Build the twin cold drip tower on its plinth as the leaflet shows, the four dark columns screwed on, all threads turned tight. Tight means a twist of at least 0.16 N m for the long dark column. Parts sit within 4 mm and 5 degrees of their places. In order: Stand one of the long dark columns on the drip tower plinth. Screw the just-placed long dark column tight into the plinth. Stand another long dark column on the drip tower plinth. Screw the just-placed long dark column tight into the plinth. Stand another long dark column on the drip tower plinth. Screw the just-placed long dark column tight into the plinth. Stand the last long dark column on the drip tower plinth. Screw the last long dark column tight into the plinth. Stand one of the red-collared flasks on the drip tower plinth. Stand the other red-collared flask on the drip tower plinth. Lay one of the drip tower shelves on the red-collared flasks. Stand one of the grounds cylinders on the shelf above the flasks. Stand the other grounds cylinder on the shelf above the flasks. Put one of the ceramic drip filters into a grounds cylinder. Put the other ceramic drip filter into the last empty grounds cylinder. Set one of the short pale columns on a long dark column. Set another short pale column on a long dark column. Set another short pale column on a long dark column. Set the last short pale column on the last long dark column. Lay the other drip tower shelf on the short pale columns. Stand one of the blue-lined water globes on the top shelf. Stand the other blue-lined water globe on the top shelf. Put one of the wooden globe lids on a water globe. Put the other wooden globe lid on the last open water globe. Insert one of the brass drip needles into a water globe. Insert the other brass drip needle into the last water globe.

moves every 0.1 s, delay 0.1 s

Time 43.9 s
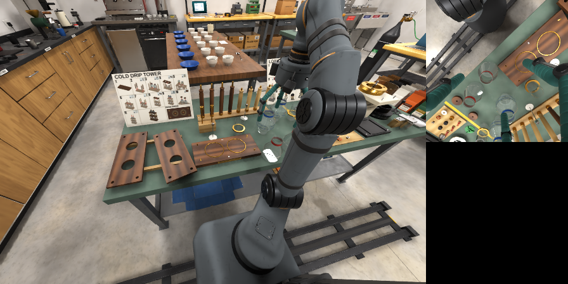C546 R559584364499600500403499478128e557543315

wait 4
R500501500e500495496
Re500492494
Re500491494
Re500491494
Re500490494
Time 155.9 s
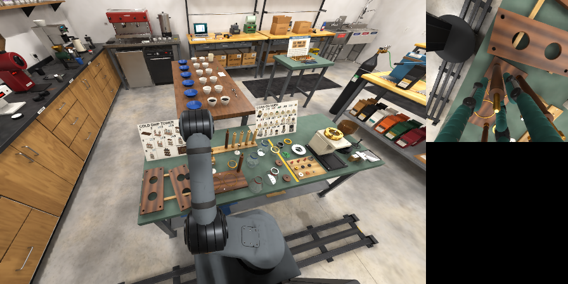C546 R485695357501600499401500489038e488567333

R500500500500448500500
R500500500500448500500
R500500499500448500500
R500500500500448500500
R500500501500448500500e501498503
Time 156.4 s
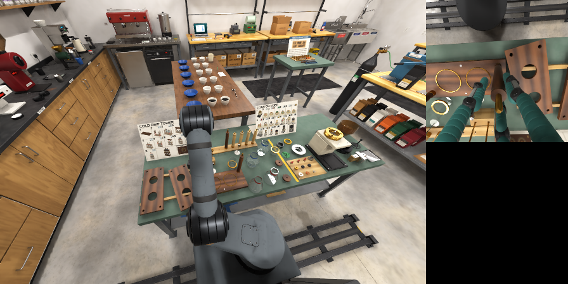C546 R485695357501600500455501411038e488566336

R500500500500448499500
R500500499500448499500
R500500500500448500500
R500501501499448500500
R500500501499448500500e501498506
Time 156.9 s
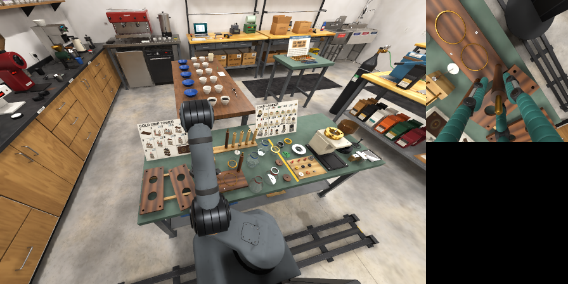C546 R485694357501600501551500414038e488564340

R500500500500448500500
R499500499501448500500
R500500500500451500500
R501500501500470500500
R500500500500490500500
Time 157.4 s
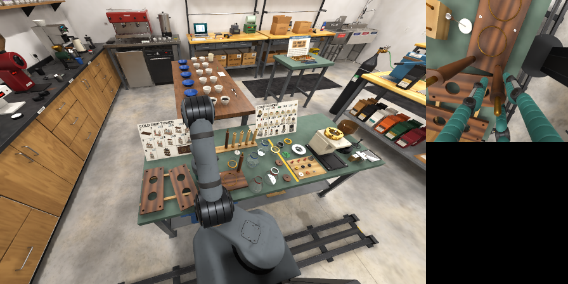C546 R485695357500600501598500482038e489563343

hold
hold
R500500501500505500477
R501501501500513500500
R500500500500529500500e499501495
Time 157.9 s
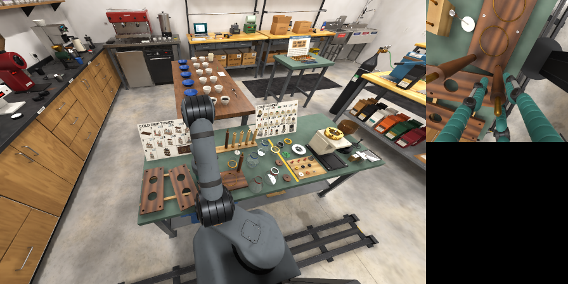C546 R485695356500600501597500475033e489563343

R500500500500544500500
R501500503501551500500
R502500503500553500500
R502500503500554500500
R502500503501553500500
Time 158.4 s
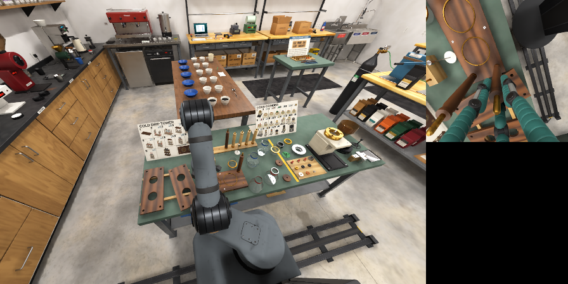C546 R485695356501600500538499407024e488564339

R502500503501553500500
R502500503501553500500e500503491
R502500503501553500500
R502500503501553500500
R502500503501554500500
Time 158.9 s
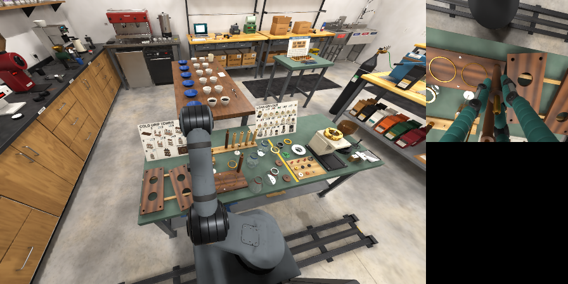C546 R485696356501600499451500413024e488567336

R502500503501551500500
R502500503501542500500
R502500503501534500500
R502500503500530499500e500503494
R502500503500527499500
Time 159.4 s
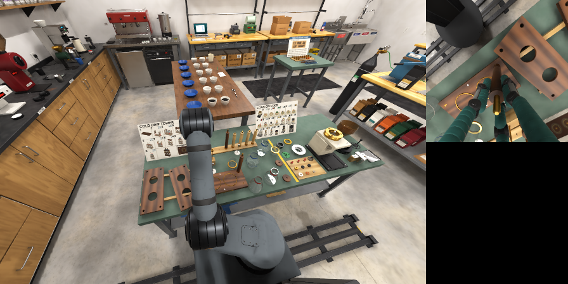C546 R485695356500600498402500479025e488567333

R502500503501517500500
hold
hold
R502500503501506499500
R502500503501513499500
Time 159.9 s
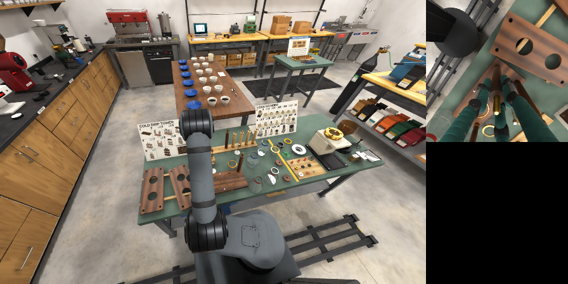C546 R485695356500600499400500496025e488567333

R502500503501526500500
R503500503501535500500
R503500503501525500500
hold
hold
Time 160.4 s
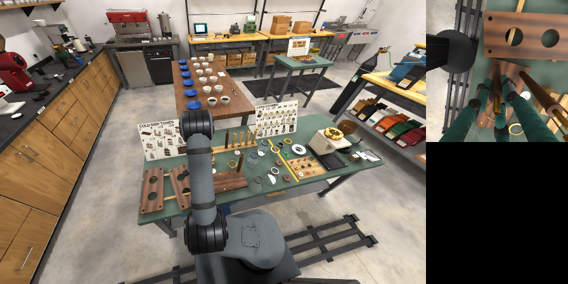C546 R485695356500600499406500534025e489568332

R502499503500501499531
hold
hold
hold
hold
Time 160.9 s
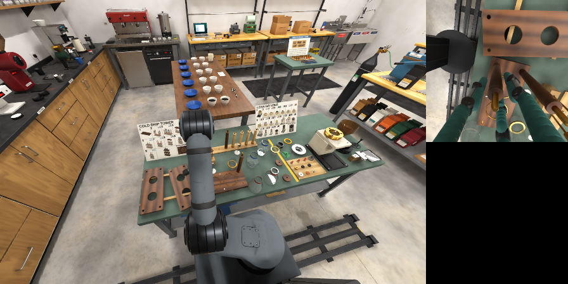C546 R485695357500600499406501535050e489568332

hold
R500499500
R500489500
R500477500
R501467500
